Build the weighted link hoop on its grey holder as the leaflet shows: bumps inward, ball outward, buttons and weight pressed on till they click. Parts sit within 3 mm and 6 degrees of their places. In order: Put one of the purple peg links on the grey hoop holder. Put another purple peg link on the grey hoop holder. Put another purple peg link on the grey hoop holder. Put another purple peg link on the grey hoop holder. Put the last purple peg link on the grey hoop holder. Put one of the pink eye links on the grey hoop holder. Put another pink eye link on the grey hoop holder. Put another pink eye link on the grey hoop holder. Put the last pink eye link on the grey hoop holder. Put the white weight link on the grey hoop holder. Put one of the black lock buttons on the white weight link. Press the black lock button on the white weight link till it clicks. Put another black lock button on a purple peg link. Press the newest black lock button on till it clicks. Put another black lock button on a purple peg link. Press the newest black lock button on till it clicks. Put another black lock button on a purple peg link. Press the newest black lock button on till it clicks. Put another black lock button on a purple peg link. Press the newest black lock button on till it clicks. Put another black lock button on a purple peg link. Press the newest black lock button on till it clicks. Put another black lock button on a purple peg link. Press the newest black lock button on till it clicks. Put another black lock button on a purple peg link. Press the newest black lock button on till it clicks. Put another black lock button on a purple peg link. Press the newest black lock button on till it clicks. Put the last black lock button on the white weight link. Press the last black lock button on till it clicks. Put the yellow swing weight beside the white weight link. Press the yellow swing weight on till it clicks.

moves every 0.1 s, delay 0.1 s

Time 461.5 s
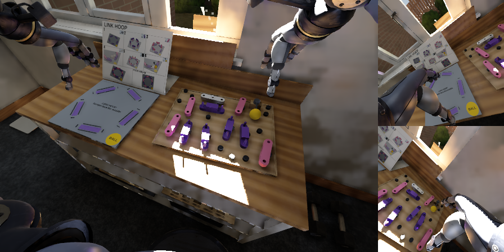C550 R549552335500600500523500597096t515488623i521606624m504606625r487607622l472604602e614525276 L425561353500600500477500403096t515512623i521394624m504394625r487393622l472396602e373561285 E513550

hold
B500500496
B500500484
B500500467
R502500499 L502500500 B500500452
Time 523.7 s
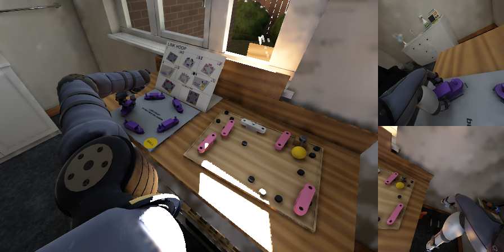C543 R607554272500600500583500555096t515488623i521606624m504606625r487607622l472604602e614527184 L418625428487599506597514480034t516479624i524431626m506431625r490457556l478458551e425556346 E556543

hold
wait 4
L501500501
hold
L501500500t500486497m500506498
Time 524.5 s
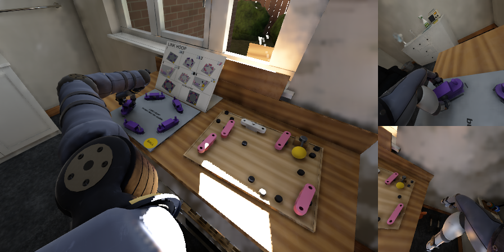C543 R607554272500600500583500556096t515488623i521606624m504606625r487607622l472604602e614527184 L418625428487599507597514480034t516479624i524431626m506431625r490457556l478458551e425556346 E556543

hold
hold
hold
L500503500501502500500
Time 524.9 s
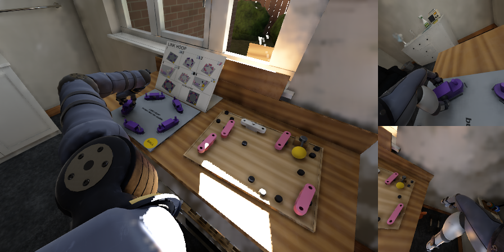C543 R607554272500600500583500556096t515488623i521606624m504606625r487607622l472604602e614527184 L419626428487599506597514480034t515479624i524431626m506430625r490457556l478458551e425556346 E556543

L501505500502504500500
L500505499
L500504499
L501503499
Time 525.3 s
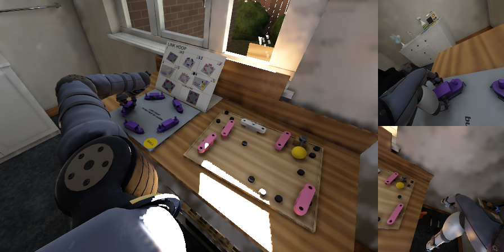C543 R607554272500600500583500556096t515488623i521606624m504606625r487607622l472604602e614527184 L419627428487599509596515477034t515479624i524431626m506430625r490457556l478458551e424557345 E556543

L502501498
L502500497500500499500
L500499497499500498500
L499500498497500495500
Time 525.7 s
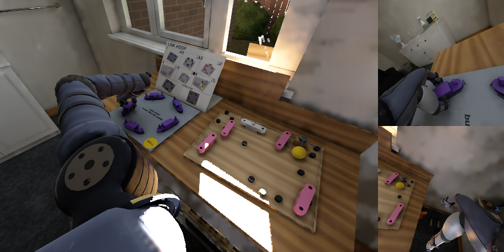C543 R607554272500600500583500556096t515488623i521606624m504606625r487607622l472604602e614527184 L419628427488599509596514477034t516479624i524430626m506430625r490457556l478458551e424557345 E556543

L498501499496500492500
L498502500496500492500
L498502500497500493500
L498501500498500496500
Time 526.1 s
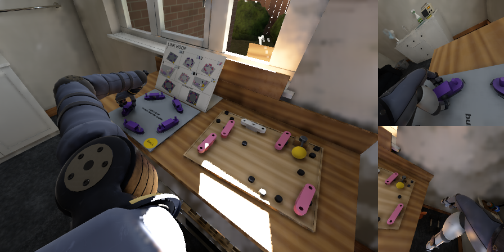C543 R607554272500600500583500556096t515488623i521606624m504606625r487607622l472604602e614527184 L419629428498600504597503476034t516478624i524430626m507430625r490457556l478458551e423557345 E556543

hold
L499501500
hold
hold
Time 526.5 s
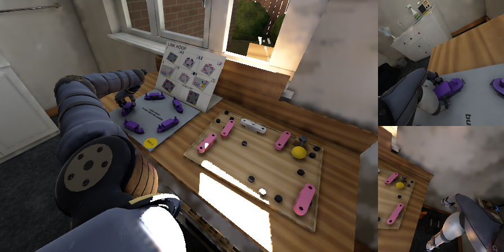C543 R607554272500600500583500555096t515488623i521606624m504606625r487607622l472604602e614527184 L418629428500600502597501476034t516479624i524430626m506430625r490457555l478458551e424557345 E556543

L500500500t499490498i500506498m499505499
L500499500t500497500i500502500m500502500
L500498500t500501500i500499500m500499500
L500496500t500502500i500498500m500498500
L500490500t500503500i500496500m500497500
L502483499500501500500t500504500i500496500m500496500
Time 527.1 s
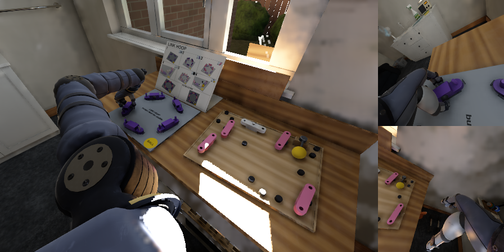C543 R607554272500600500583500555096t515488623i521606624m504606625r487607622l472604602e614527184 L418628428500600502597501476038t516481624i524428626m506428625r490457556l478458551e423557345 E556543

L511475497500505500500t500511500i500487500m500488500r500502504l500502504
L523471494500511500500t499509500m500488500l500501503
L539479490499518500500r500502506l501502505
L553490486499525500500l500500503
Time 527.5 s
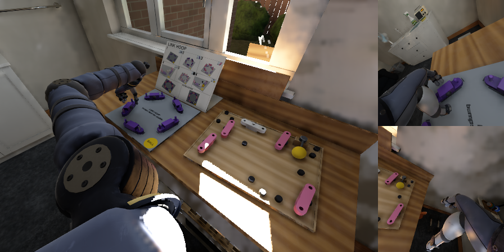C543 R607554272500600500583500556096t515488623i521606624m504606625r487607622l472604602e614527184 L425617426500600502594501465060t515491624i524416626m506416626r490459559l478459554e419558342 E556543

L560497483500529500500r500500504l500500503
L561500482500529500500r500500502l500500502
L560500480500529500500r500500502
L560500479499530500500r500500502l501500501
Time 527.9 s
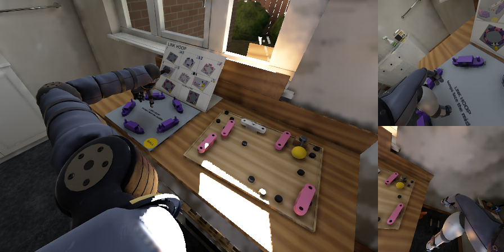C543 R607554272500600500583500556096t515488623i521606624m504606625r487607622l472604602e614527184 L450616419500600502572501431062t515492624i524415626m506415626r490459564l478460558e416558338 E556543

L559500477499530499500l501500501
L559501476499530499500r500501501e502500502
L558501475499530499500l500501501e503502503
L558500474500531500500
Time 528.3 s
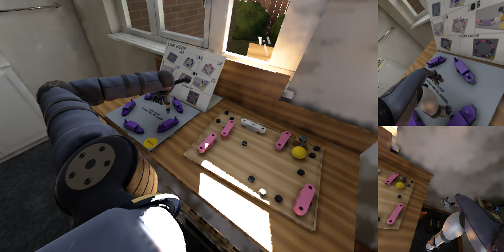C543 R607554272500600500583500555096t515488623i521606624m504606625r487607622l472604602e614527184 L475616409501600501535501406062t515492624i524415626m506415626r490460566l479460559e416557339 E556543

L557500472500531500500
L556500470499530500500
L555500469499530499500
L554500469500531499500
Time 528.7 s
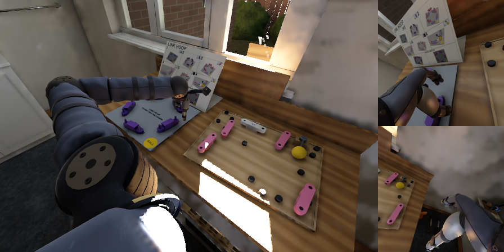C543 R607554272500600500583500555096t515488623i521606624m504606625r487607622l472604602e614527184 L499616396500600500491500400062t515492624i524415626m506415626r490460566l478461559e420556342 E556543

L552500467500531500500
L552499465499530500500
L552500464499530500500
L551500463500531499500
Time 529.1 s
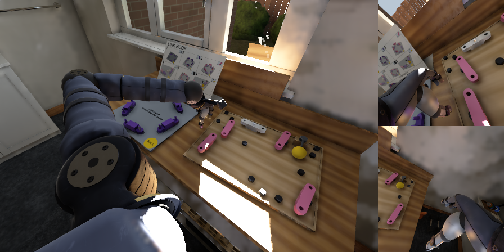C543 R607554272500600500583500555096t515488623i521606624m504606625r487607622l472604602e614527184 L524616380500600500443500418062t515492624i524415626m506415626r490460566l478461559e431554350 E556543

L549500461500531499500
Re500500500 L548500460500530500500e533492516
L548500459500530500500e537491516
L547499459500530500500e540491514
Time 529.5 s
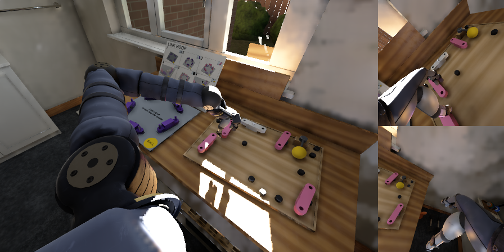C543 R607554272500600500583500555096t515488623i521606624m504606625r487607622l472604602e614527184 L545616362500600500413500451062t515492624i524415626m506415626r490460566l478461559e445551357 E556543

L545500456499530500500e543492512
L544499456499530499500e544493510
L543500455500530499500e549493507
L542500454500530500500
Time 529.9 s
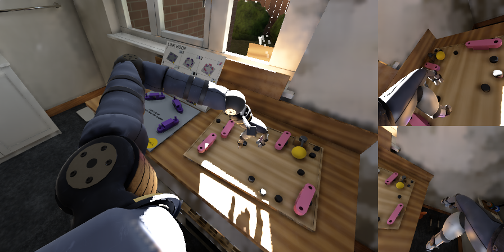C543 R607554272500600500583500555096t515488623i521606624m504606625r487607622l472604602e614527184 L562616346500600500401500488062t515492624i524415626m506415626r490460566l478461559e459549360 E556543

L541499452500529500500
L540500451499529500500
L539500451500529499500e554500494
L538501450500529499500e555504490
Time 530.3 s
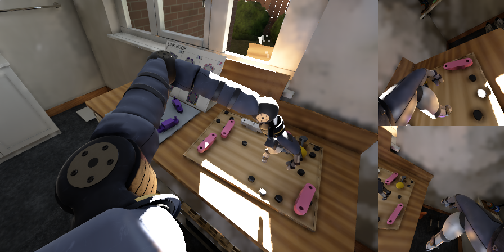C543 R607554272500600500583500555096t515488623i521606624m504606625r487607622l472604602e614527184 L581616323499600500407499537062t515492624i524415626m506415626r490460566l478461559e488547360 E556543

L536503449500529499500e555511486
L533508452500527500500e552517483
L523513466500519500500e537517486
L512516481500510499500e520512491
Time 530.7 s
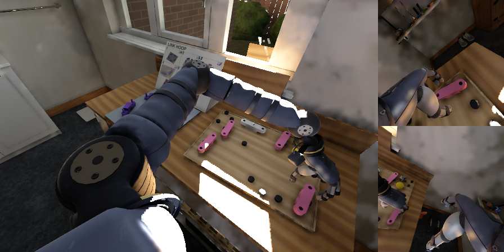C543 R607555272500600500583500555096t515488623i521606624m504606625r487607622l472604602e614527184 L594619304499600500425499566062t515492624i524415626m506414626r490460566l478461559e505551355 E556543

L503511494
L500504499
L499501501500500500500
hold
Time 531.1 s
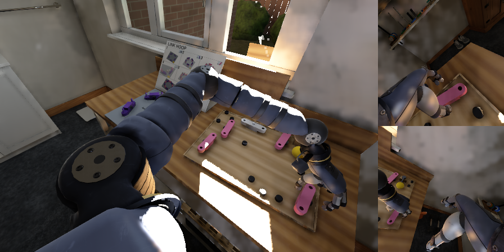C543 R607554272500600500583500556096t515488623i521606624m504606625r487607622l472604602e614527184 L596622301500600500429500570062t515492624i524415626m506414626r490460566l478461559e511554352 E556543

hold
hold
hold
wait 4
L500509500t500494500i500504500m500505500
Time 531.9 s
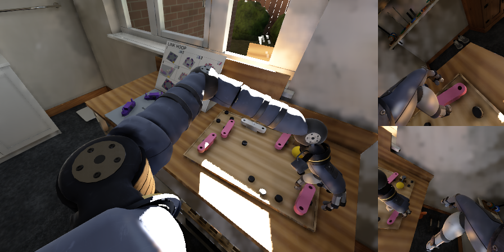C543 R607554272500600500583500556096t515488623i521606624m504606625r487607622l472604602e614527184 L595622302500600500429500570062t515492624i524415626m506414626r490460566l478461559e510554352 E556543

L500518500499501499500
L499520500t500495500i500504500m500505500
L500514501500500500500t500496500i500505500m500505500
L500508500t500496500i500505500m500506500
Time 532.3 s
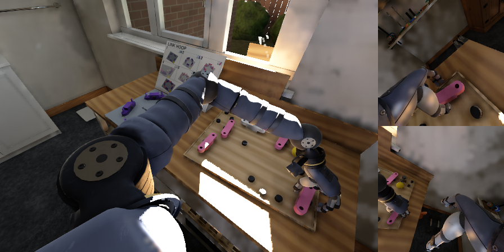C543 R607554272500600500583500556096t515488623i521606624m504606625r487607622l472604602e614527184 L595628302500600500430501571052t515486624i524419626m506420626r490460566l478461559e511558352 E556543

Lt500496500i500505500m500505500
L500501500t500496500i500506500m500506500
Lt500496500i500506500m500506500
Lt500496500i500506500m500506500
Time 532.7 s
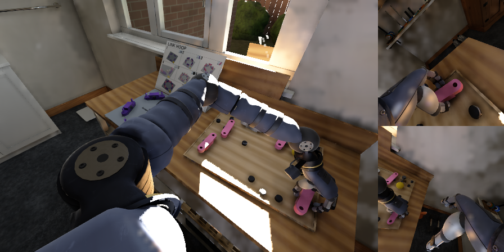C543 R607554272500600500583500555096t515488623i521606624m504606625r487607622l472604602e614527184 L595630302500600500429500571039t515481624i524427626m506428626r490460566l478461559e511559352 E556543

Lt500496500i500506500m500506500
Lt500501500i500506500m500501500
Li500507500m500500499
Lt500494499i499502499m500504498
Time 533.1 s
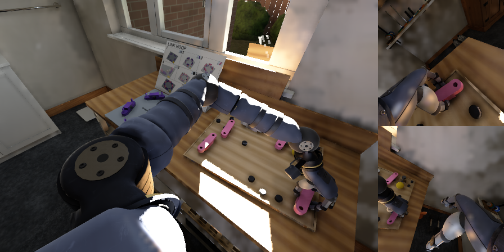C543 R607554272500600500583500556096t515488623i521606624m504606625r487607622l472604602e614527184 L596630302500600500429500571034t515481625i524432626m506431626r490460566l478461559e511559352 E556543

Lt501487498i499502499m500506498r500500497l501499498
Lt501490499i499500499m500504499
L500499500t501491499i499503499m500505499r500500497l501500497
L500494500t500490499i499504499r500500497l500500498
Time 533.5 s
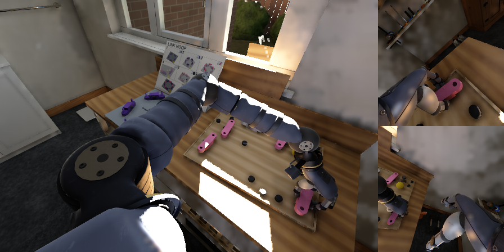C543 R607554272500600500583500556096t515488623i521606624m504606625r487607622l472604602e614527184 L595630302500600500429500571032t515479624i524433626m506431625r490460564l479460558e511559352 E556543

L499486500t500489498m500506498r500500497l500500498
L500475500r500500497l500500498
L500469499m500507498r500499497l501499498e498482502
L500477499l500499498
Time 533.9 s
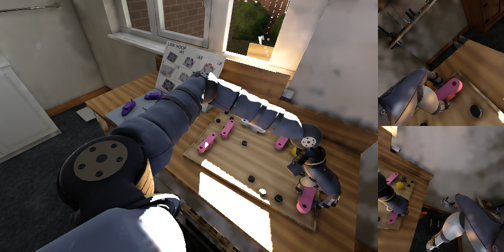C543 R607554272500600500583500556096t515488623i521606624m504606625r487607622l472604602e614527184 L595622302500600500429500571032t516479625i523433625m506431625r490460560l479460554e510554352 E556543

hold
L500499500r500499498l500500498
hold
hold
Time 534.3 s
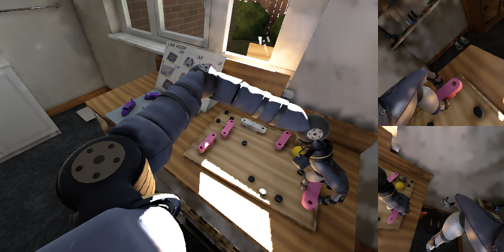C543 R607554272500600500583500556096t515488623i521606624m504606625r487607622l472604602e614527184 L595619302500600500429500571032t516479625i523433625m506431626r490459558l478459553e510553353 E556543

Lt499490498i500504499r499499499l500499499
hold
hold
L495491505500499500500
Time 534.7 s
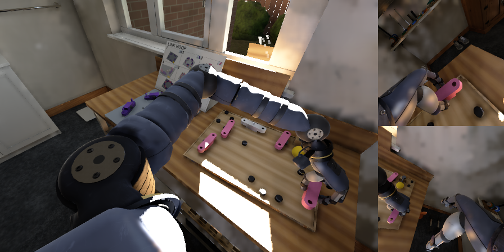C543 R607554272500600500583500556096t515488623i521606624m504606625r487607622l472604602e614527184 L595618302500600500429500571032t515479625i524433625m506431626r490458556l478458551e510553353 E556543

L487484512500496500500
L473485527500490499500
L460493539500485500500e446489518
L454497545500481500500e440489515
